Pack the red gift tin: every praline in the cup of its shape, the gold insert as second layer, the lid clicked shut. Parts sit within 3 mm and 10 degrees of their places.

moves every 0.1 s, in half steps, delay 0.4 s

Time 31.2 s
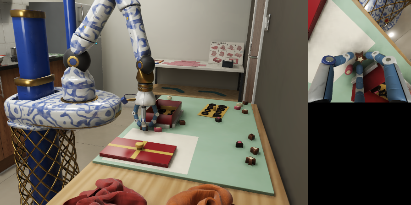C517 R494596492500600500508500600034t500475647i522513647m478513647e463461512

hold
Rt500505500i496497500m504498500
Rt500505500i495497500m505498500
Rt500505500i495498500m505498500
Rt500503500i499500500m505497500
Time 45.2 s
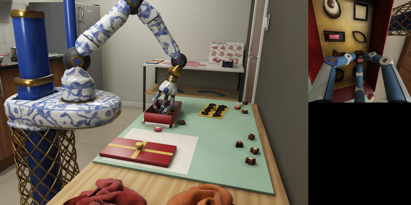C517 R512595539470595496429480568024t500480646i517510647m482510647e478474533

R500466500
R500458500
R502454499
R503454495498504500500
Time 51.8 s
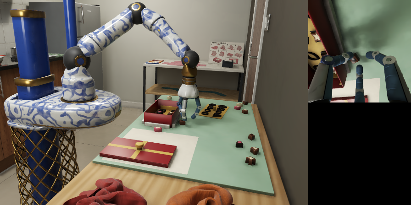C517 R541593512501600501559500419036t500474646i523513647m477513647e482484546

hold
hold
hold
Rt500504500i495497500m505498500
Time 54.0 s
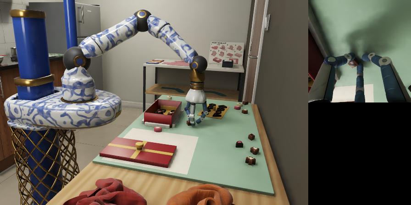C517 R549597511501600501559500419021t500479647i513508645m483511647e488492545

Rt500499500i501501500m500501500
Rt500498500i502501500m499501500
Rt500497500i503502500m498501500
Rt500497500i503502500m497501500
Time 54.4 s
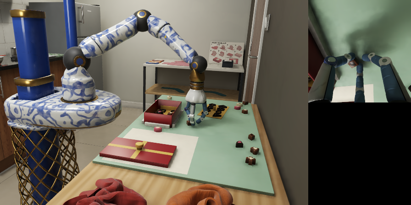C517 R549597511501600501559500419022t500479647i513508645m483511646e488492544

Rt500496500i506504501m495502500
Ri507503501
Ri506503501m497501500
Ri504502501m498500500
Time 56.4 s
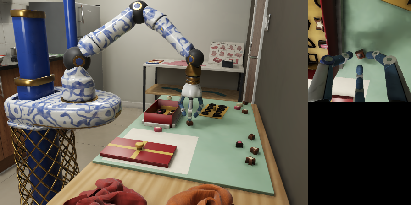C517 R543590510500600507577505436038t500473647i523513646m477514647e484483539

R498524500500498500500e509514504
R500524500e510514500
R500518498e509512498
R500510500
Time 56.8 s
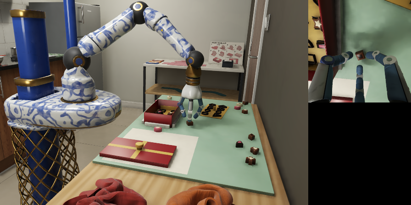C517 R543592510499600507577505437038t500473647i523513646m477514647e484484539

hold
hold
hold
Rt500505500i496498500m504497500
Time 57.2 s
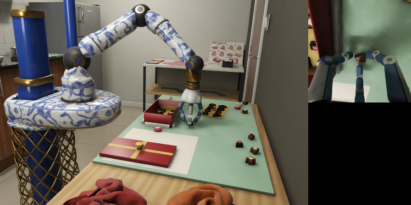C517 R543596510499600507578505437038t500473647i523513646m477514647e486487539

hold
Rt500505500i496498500m504497500
Rt500505500i496498500m505497500
Rt500505500i496498500m505497500
Rt500503500i496498500m502499500
Rt500502499i498498499m503498498
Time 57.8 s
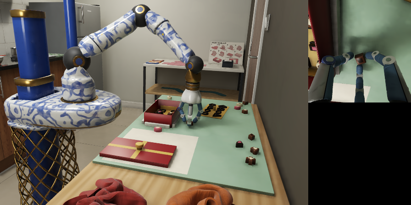C517 R543597510499600507578505437032t500476647i521512646m479512647e486487540

Rt500503498i497498498m504497497
R500494500
R500484500
R498466500502496500500m503498499
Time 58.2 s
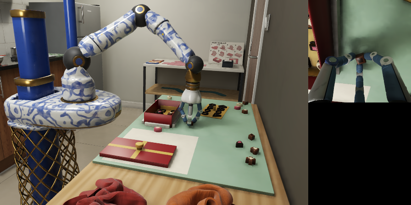C517 R543596510499600507578505437025t500480647i518511647m481511648e486487540

R492444500501488502500
R477434503503474505500
R455436506504454509500
R435448505505440514500
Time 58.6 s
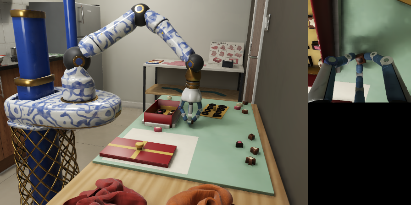C517 R543594510499600507578505437025t500480647i518510646m482510646e486486540

R422464506504434517500e464462498
R414480508502430517500e464468506
R411492510500428518500
R411504510498432518500
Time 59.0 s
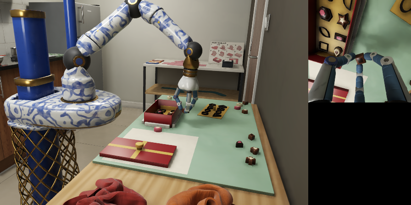C517 R536581511493599508591510459025t500480647i518511646m482510647e479478538

R413516510496436516500
R428532508497448514500
R453550505496468509500
R477556503497486505500
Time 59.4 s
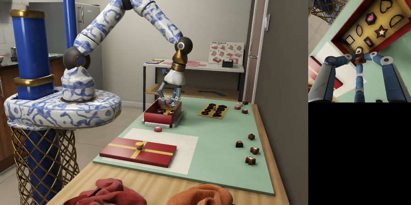C517 R517577512479598502597521508025t500480647i518511646m482510647e471470538

R491548502500494502500
R498534500
R500522500
R500512500
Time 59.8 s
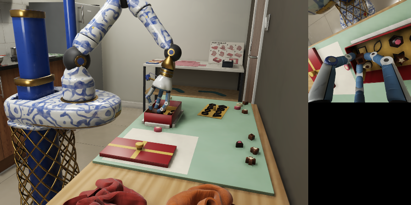C517 R505586513473596491588528537025t500480647i518511646m482510647e467468540

hold
hold
hold
R500500500
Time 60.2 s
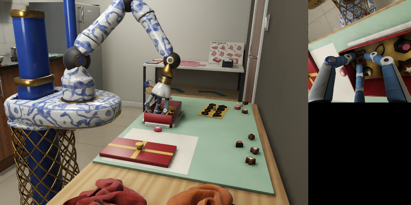C517 R504592513473596491588529538025t500480647i518511646m482510647e472471541

R500502502
R500504502
R500506500
R500506498
R500506500
R500504500
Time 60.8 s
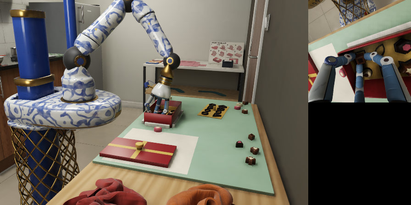C517 R504593513473596491588529538025t500480647i518511646m482510647e472472541

hold
hold
Rt500502499i498498499m503498499
Rt500501500i499499500m501499500
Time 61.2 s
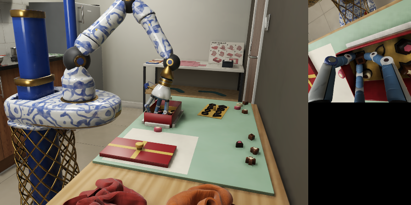C517 R504594513473596491588529538025t500480647i518511646m482510647e473473541

Rt500499500i501500500m499500500
Rt500499500i501501500m499501500
Rt500498500i502501500m498501500
Ri502501500
Rt500498500
hold
R500496500
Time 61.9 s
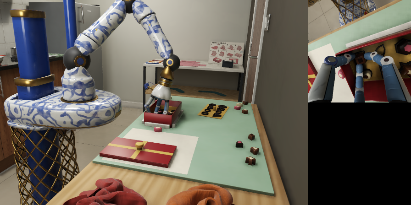C517 R504594513473596491588529538027t500478647i519511646m481511647e473473541

R500482500e488494505
R500464500
R500446500
R505438495
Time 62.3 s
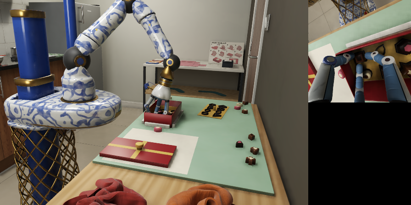C517 R504594513473596491588529538031t500476647i520512647m480511647e473473541

R525450481500502498500
R550468464499502496500
R575482444496502491500
R589490429495504486500e546528480
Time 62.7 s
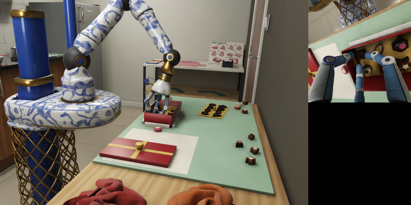C517 R504587513473596491588528539031t500476647i520512647m479511647e468469541

R597496422496504483500e549532477
R599498423495506478500e546532472
R599500423495506476500e543532467
R599500423495506476500
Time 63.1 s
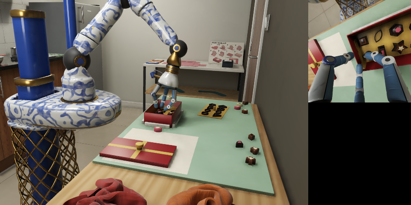C517 R512579508475596491589526537031t500476647i520512647m479511647e470469537

R599502423493506476500
R599502423493506476500
R599504423496506474500
R599506421496506474500
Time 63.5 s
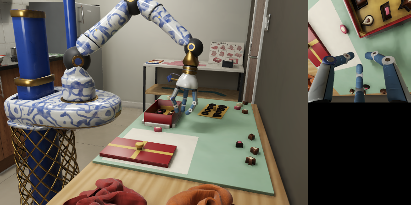C517 R535578490489599488593514533031t500476647i520512647m479512647e480476531

R599506421496506474500
R599510423498506475500e535568440
R596514424498506475500
R593520428497504477500
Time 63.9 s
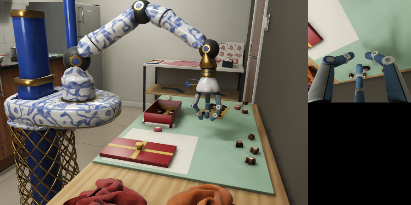C517 R557579473504599485596500528031t500476647i521512647m479512647e489485521

R580528439498504481500
R561538453499504485500
R535538473
R514532491499500494500
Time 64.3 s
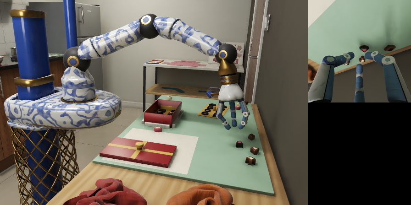C517 R578580457519597482596485524031t500476647i521512647m479512647e497500508

R506518499
hold
hold
hold
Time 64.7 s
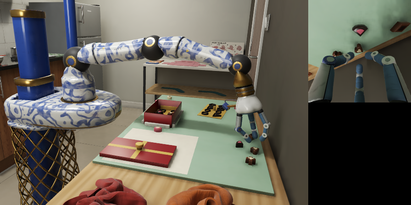C517 R591587446527594481595477521031t500476647i521512647m479512647e501519494

R498506500
R498512500
R498518500
R498524500500502500500
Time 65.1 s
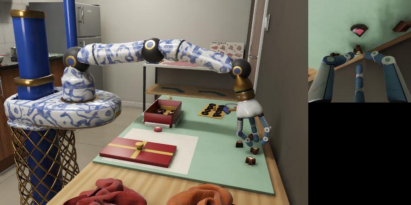C517 R591589446529594481595476522031t500476647i521512647m479512647e501520494

R500524500
R500520500
R500510500
hold
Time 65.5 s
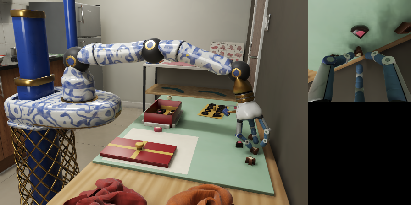C517 R591592446529594481594475522031t500476647i521512647m479512647e501521494

hold
R500500500t500503500i498499500m503498500
Rt500505500i496498500m505497500
Rt500505500
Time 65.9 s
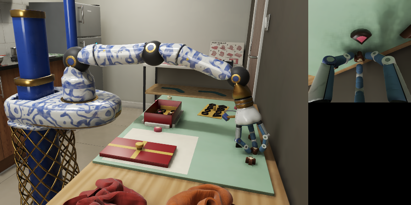C517 R591596446529594481595476521031t500476647i521512647m479512647e501523494

Rt500505500i496497500m505497500
Rt500505500i496497500m505497500
Rt500505500i496497500m505497500
Rt500501499i498499499m503499498
Rt500503498i496498498m505498497
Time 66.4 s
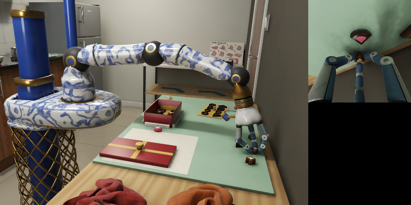C517 R591596446529594481595476521022t500481647i517510647m484509647e501523494

R500498500
R498486500m504498498
R496474501
R482464506
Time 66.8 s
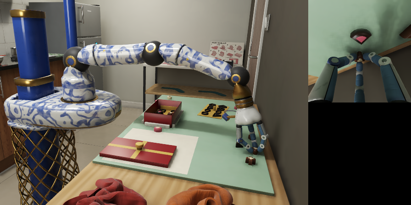C517 R591596446529594481595475521018t500483647i516509647m486508648e501523494

R460460513
R429468522
R404486531e467386562
R399504534
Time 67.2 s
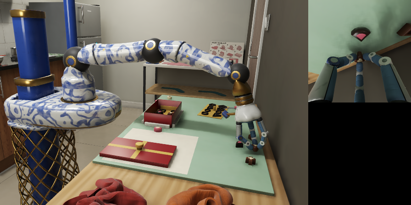C517 R590592446529594481595475521017t500483647i516509647m486508647e501521495

R413516529500500502500
R442530517
R471538508
R489534502
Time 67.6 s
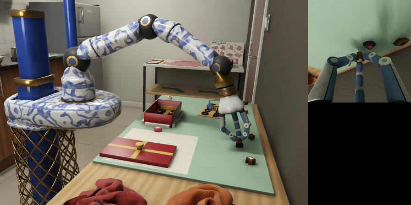C517 R575588451530594481594474521017t500483647i516509647m486508647e496498505

R498522501m503497499
R500510500
hold
hold
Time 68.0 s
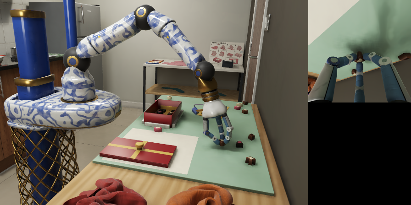C517 R564594455529594481594475521017t500483647i516509647m486508647e492490508

hold
Rt500501499i498499499m502499499
Rt500501500i499500500m501500500
Rt500499500i501500500m499500500
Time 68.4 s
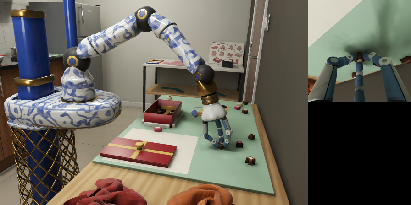C517 R564596455529594481595475521017t500483647i515509647m486508647e493491508

Rt500498500i502501500m498501500
Rt500497500i502501500m498501500
Ri502501500m498501500
Ri501501500m497502500
hold
Rm499501500
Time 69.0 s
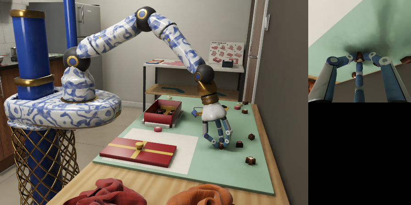C517 R564596455529594481595475521020t500482647i516509647m485508647e493491508

R500500500503500505500
R502500500505500512500m501500499
R504502499510500519500
R504500499511500521500
R505500497511500523500
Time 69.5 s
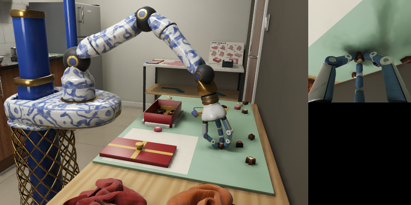C517 R564596455529594481595475521025t500480647i518510647m482510647e493491508

R502500499510500519500
hold
hold
R500500500500500500500
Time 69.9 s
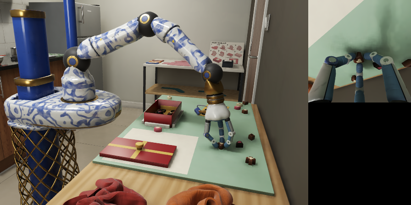C517 R565596455517598487597485520024t500480647i518511647m483510646e496497506

hold
hold
Rt500506500i495497500m504498500
hold
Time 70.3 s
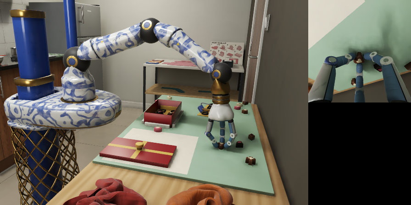C517 R565597455509599491598493519024t500480647i518511647m483510646e498502504

Rt500506500m504498500
Rt500502499i498498499m501499499
Rt500503498i496497497m504497498
hold
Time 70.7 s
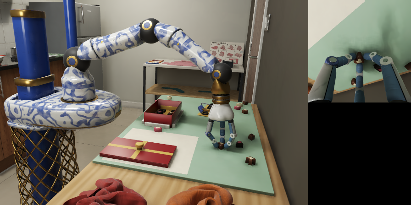C517 R565597455509599491598493519020t500482647i516510647m484509647e498502503

R500494500
R500482500m503498498
R497464505500498500500
R492444515500494500500
R485438529498488500500e479448530
